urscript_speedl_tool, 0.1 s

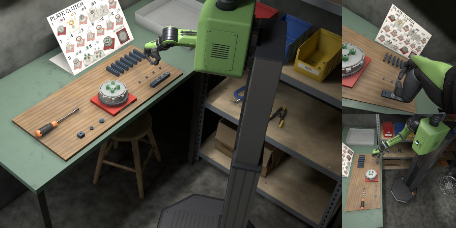R -39 1309 1714, 0 100 0, -62 0 78, 0, tips 18 35 107, 19 55 108, 7 44 67, -10 41 59. Base. Camera 2317, 3 69 73, 100 -4 0

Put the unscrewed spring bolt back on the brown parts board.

speedl(in_tool([0.011, -0.001, 0.003, 0.00, 0.00, 0.00]), a=5)
rq_move(254)
set_thumb([0.000, 0.000, 0.000])
set_index([0.000, 0.000, 0.000])
set_middle([0.000, 0.000, 0.000])
set_ring([0.000, 0.000, 0.000])
set_base([0.000, 0.000, -0.07])
